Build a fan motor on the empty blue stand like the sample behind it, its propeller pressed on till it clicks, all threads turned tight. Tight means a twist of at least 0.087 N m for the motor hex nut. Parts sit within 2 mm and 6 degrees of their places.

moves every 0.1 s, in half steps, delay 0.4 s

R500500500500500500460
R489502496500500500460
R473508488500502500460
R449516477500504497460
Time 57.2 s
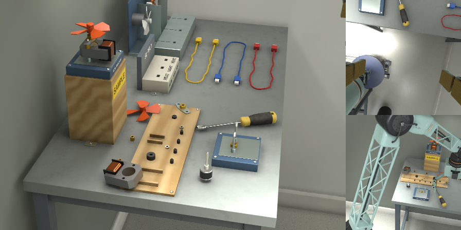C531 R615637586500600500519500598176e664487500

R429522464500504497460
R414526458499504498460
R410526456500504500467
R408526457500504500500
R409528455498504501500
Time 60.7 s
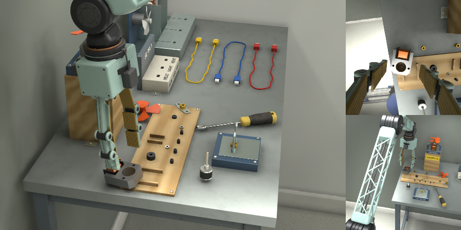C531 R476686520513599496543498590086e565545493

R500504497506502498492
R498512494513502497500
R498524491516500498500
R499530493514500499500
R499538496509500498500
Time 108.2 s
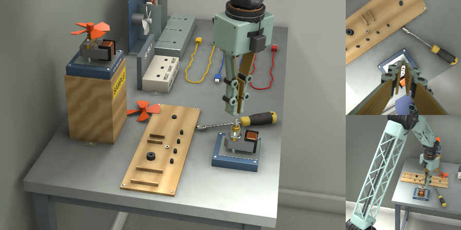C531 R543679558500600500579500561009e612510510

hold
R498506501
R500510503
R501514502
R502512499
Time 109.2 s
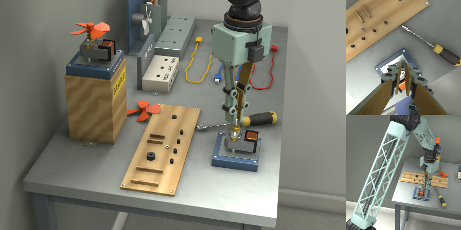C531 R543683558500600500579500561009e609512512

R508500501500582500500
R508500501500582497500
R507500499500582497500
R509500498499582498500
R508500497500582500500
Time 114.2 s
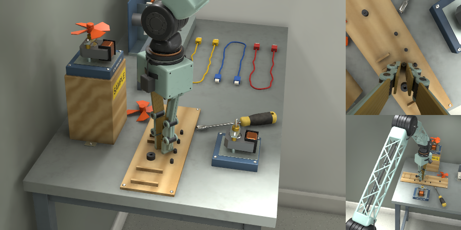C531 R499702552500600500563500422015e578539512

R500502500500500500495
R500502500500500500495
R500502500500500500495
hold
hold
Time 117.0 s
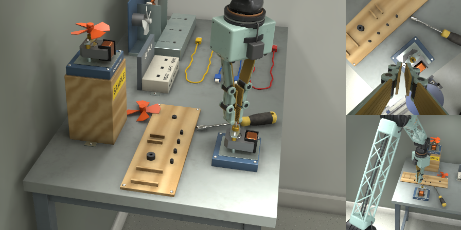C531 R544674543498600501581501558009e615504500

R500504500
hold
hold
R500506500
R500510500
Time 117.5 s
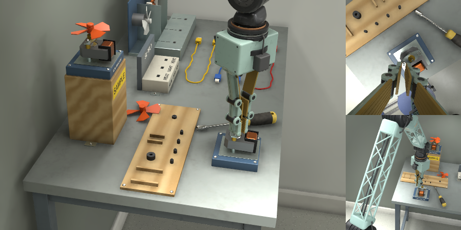C531 R544681542500600500579500561009e611507502

R500512500
R500510500
R500508500
hold
hold
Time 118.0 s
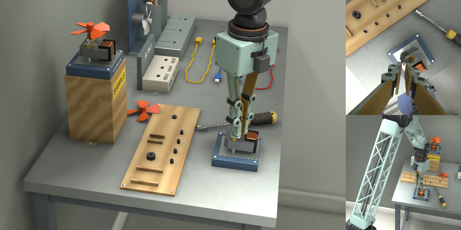C531 R545682542500600500579500561009e610508503

R497500500500534500500
R495500497500568500500
R493500498500580500500
R493500498498580501500
R493500501497582502500
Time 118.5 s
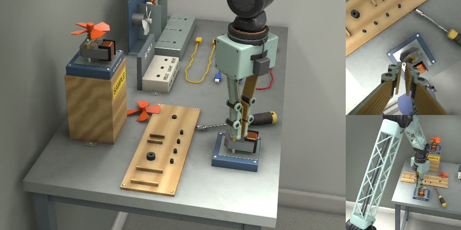C531 R545683542500600500580500559009e610508503

R494500502500582503500
R494500502501582502500
R494500502501582502500
R495500504500582500500
R497500505500582500500
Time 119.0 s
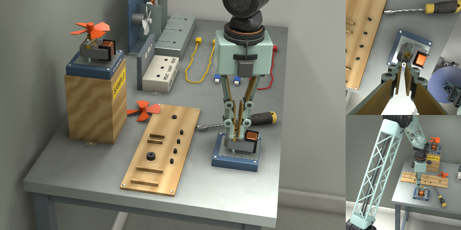C531 R543683542500600499599499489009e608509503

R497500505501580502500
R498500504501554502500
R501500502501522502500
R501500502500504500500
hold
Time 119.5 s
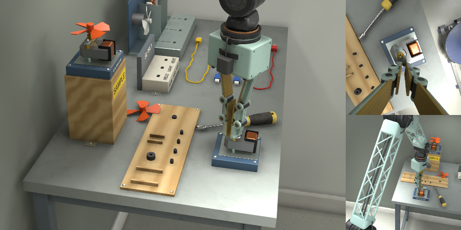C531 R541683543500600499564499423009e608510504

hold
R502500499500498500510
R502500499500500500507
hold
R500498500
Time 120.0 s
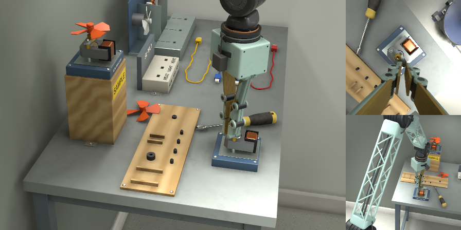C531 R541683543500600500550500413009e608510504

hold
hold
hold
hold
hold
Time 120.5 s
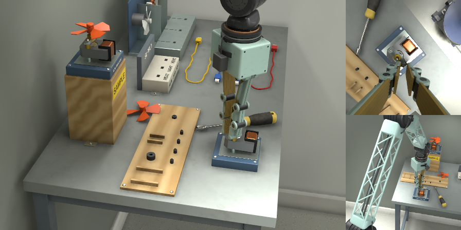C531 R541683543500600500549500413016e608510504

R500480500500498500500
R501462502500494500500
R502456503500472500500
R502466506500450500500
R502482506502434499500
R502492506502426499500
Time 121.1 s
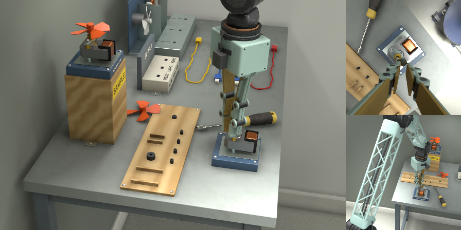C531 R541679543499600500551500414016e610508502

R501502507499424498500
R503502508499424498500
R505500506500424500500
R504500505500424500500
R503500508500424500500
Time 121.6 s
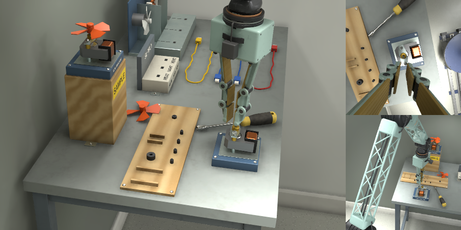C531 R541675544500600500591500458016e613506502

R503500508500424500500
R503500508500424500500
R503500508500424500500
R503500508500424500500
R502500506500424500500
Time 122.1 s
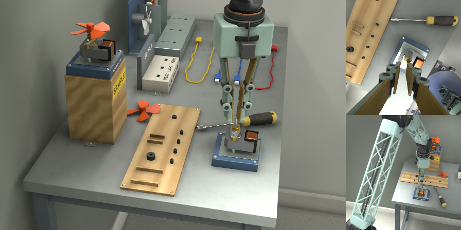C531 R542675546500600500596500527016e613506503

R504500505501424502500
R503502508503424500540
R503500508502424499540
R502498506500424500540
R502502506500426500540
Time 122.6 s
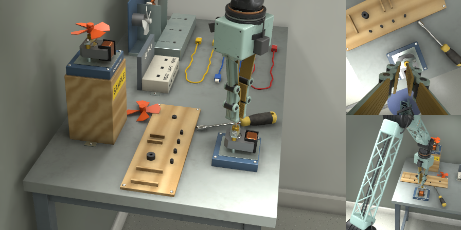C531 R543675548500600500555501583016e614506504

R505506506500432500527
R501524504500452500500
R501538502500474500500
R501540502500488500500
R501532502
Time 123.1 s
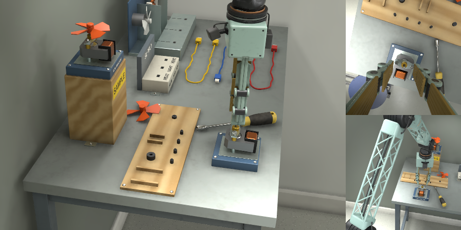C531 R544675550500600500490500599066e614506505

R500516500
hold
R500498500
hold
R500502500500506500487
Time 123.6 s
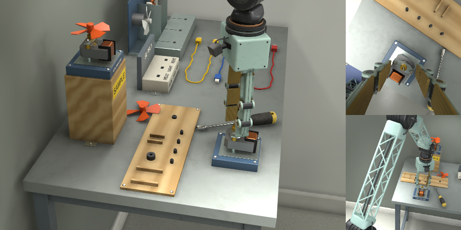C531 R544684550500600499477501597066e610510508

R500500500500536500500
R500502500500566500500
R500502500500580500500
R500502500500584500500
R500500500500584500508
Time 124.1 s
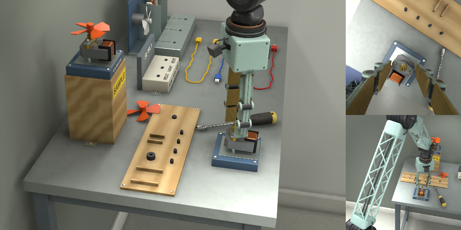C531 R544683550500600500488500599056e610510508

R500500500500542500500
R500498500500476500500
R500498500500430500500
R500498500500416500500
R500500500500416500500
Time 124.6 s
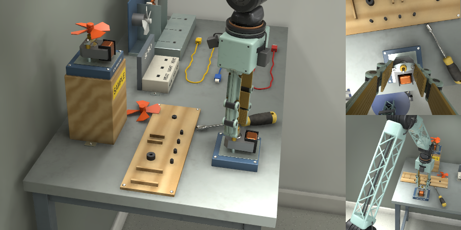C531 R544684550500600500550500587062e610510508

R500500500500438500487
R500502500500500500500
R500502500500556500500
R500502500500582500500
R500500500500584500500
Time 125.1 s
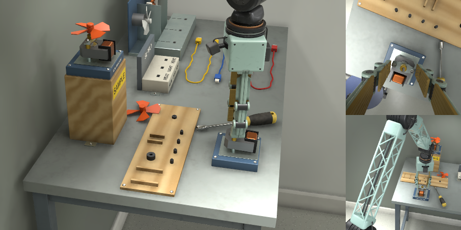C531 R544683550500600500486500599066e610510508

R500500500500580500508
R500498500500528500500
R500498500500462500500
R500498500499424498500
R500500500499416498500
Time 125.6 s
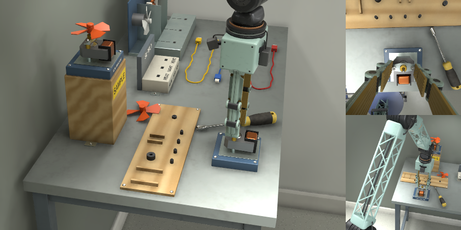C531 R544684550499600500549500587055e610510508

R500500500500416500500
R500500500500448500487
R500500500500512500500
R500502500500564500500
R500502500500582500500
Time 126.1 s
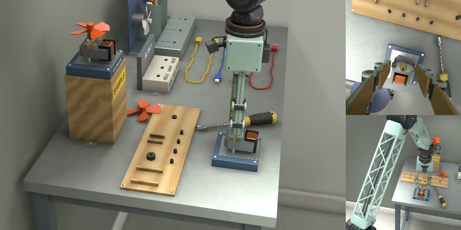C531 R544683550500600500493500600066e610510508

R500502500500584500500
R500500500500572500508
R502498499500516500500
R500498500500452500500
R500498500500420500500
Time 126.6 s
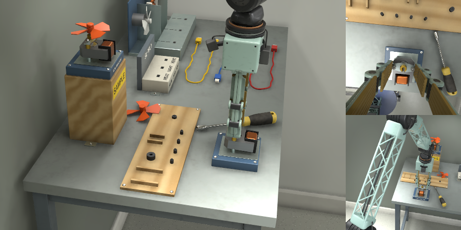C531 R544684550500600500538500593057e609510508

R500500500500416500500
R500500500500418500487
R500500500500460500500
R500502500500526500500
R500502500500570500500
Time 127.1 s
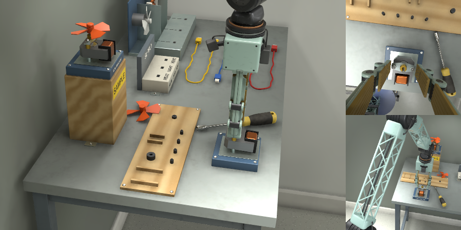C531 R544683550500600500505500600066e610510508

R500502500500584500500
R500502500500586500500
R500500500500566500508
R500498500500504500500
R500498500500444500500
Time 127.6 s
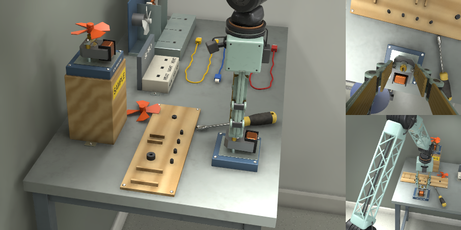C531 R544684550500600500525500597057e610510508

R500498500500418500500
R500500500499416498500
R500500500499420498487
R500500500500472500500
R500502500500538500500
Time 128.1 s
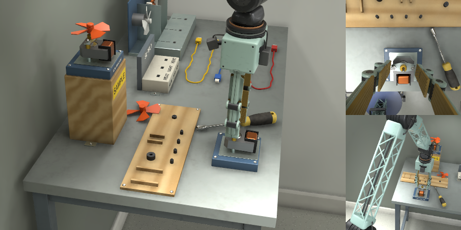C531 R544684550499600500518500598066e610510507

R500502500500576500500
R500502500500586500500
R500500500500586500500
R500500500500554500508
R500500500500490500500
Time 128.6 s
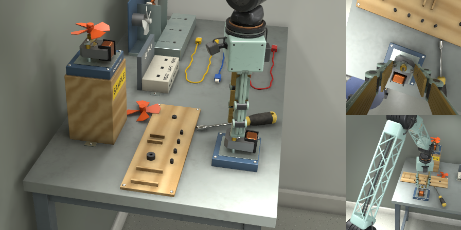C531 R544684550500600500513500599057e609510508

R500498500500438500500
R500498500500418500500
R500498500500414500500
R500500500500426500487
R500502500500486500500
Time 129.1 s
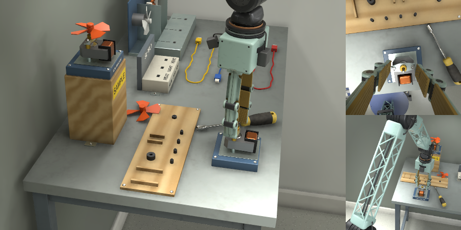C531 R544684550500600500531500595066e609510508

R500502500500548500500
R500502500500580500500
R500500500500584500500
R500500500500584500508
R500500500500540500500
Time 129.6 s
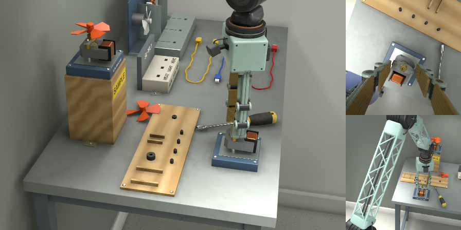C531 R544684550500600500502500600058e609510508

R500500500500474500500
R500498500500430500500
R500498500500416500500
R500500500500416500500
R500500500500426500500
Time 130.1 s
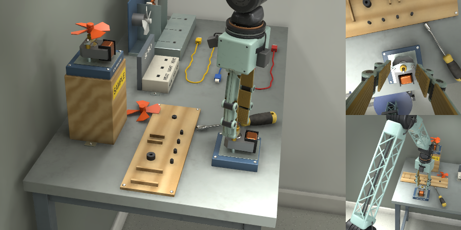C531 R544684550500600500541500591066e609510508

R500500500500458500500
hold
hold
hold
R500500500500534500487
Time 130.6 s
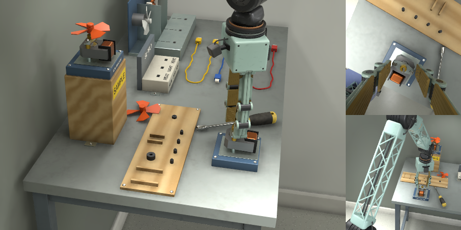C531 R544683550499600500478500597066e610510508

R500502500500568500500
R500502500500584500500
R500502500500584500500
R500500500500584500507
R500500500500540500500
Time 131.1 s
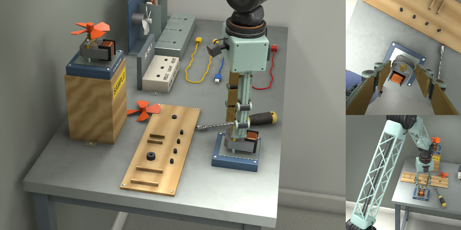C531 R544684550500600500502500600063e610510508

R500498500500474500500
R500498500500430500500
R500498500500416500500
R500500500499416498500
R500500500499436498487
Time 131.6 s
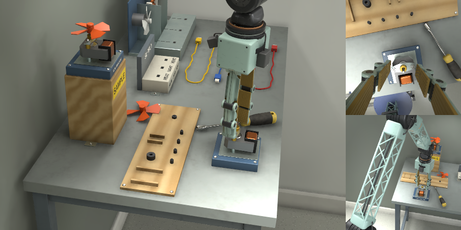C531 R544684550500600501542500591066e609510507

R500502500500498500500
R501502502500556500500
R500502500500582500500
R500502500500586500500
R500500500500582500508
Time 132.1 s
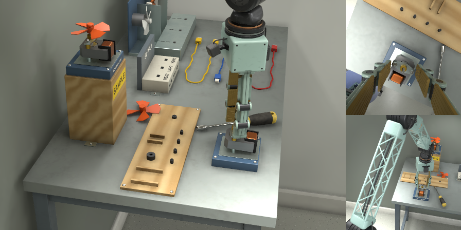C531 R544684550500600500490500600062e609510508

R500500500500530500500
R500498500500462500500
R500498500500424500500
R500498500500416500500
R500500500500416500500
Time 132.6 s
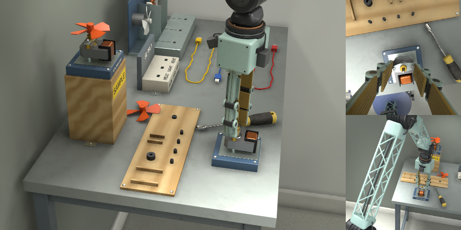C531 R544684550500600500550500587060e609510508

R500500500500448500487
R500502500500512500500
R500502500500564500500
R500502500500584500500
R500500500500584500500
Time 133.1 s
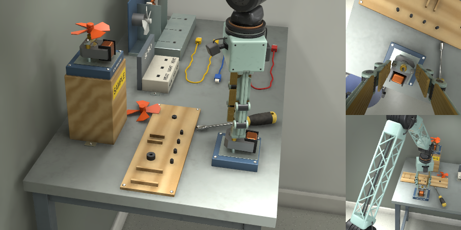C531 R544684550500600500486500599066e609510508

R500500500500572500508
R500500500500514500500
R500498500500452500500
R500498500500420500500
R500498500500416500500
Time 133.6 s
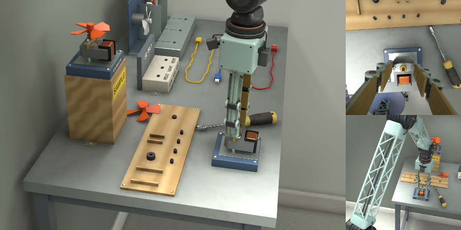C531 R544684550500600500549500587055e609510508

R500500500500418500487
R500500500500460500500
R500502500500526500500
R500502500500570500500
R500502500500582500500
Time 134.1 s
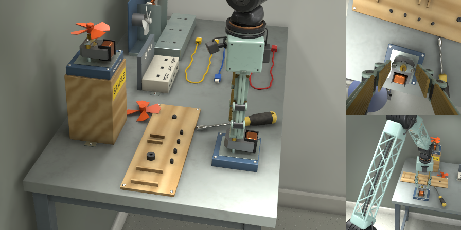C531 R544684550500600500490500600066e610510508

R500502500500584500500
R500502500500564500508
R500500500500502500500
R500498500500444500500
R500498500500418500500
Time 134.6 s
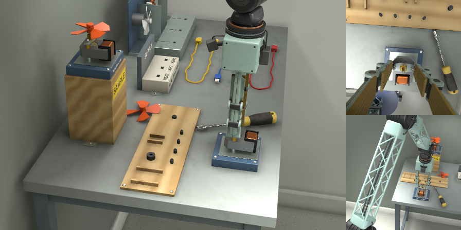C531 R544684550500600500541500591056e609510508

R500498500500416500500
R500500500500420500487
R500500500500472500500
R500502500500538500500
R500502500500576500500
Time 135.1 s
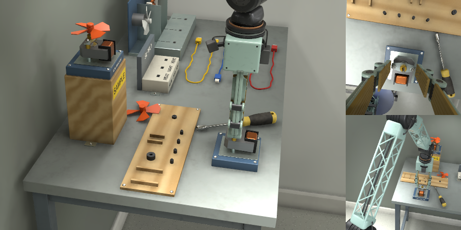C531 R544684550500600500503500600066e610510508

R500502500500586500500
R500502500500586500500
R500500500500554500508
R500500500500488500500
R500498500499436498500
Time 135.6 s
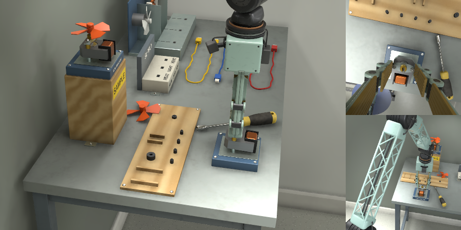C531 R544684550500600500529500596057e609510508

R500498500499416498500
R500500500500416500500
R501500502500428500487
R500500500500486500500
R500502500500548500500
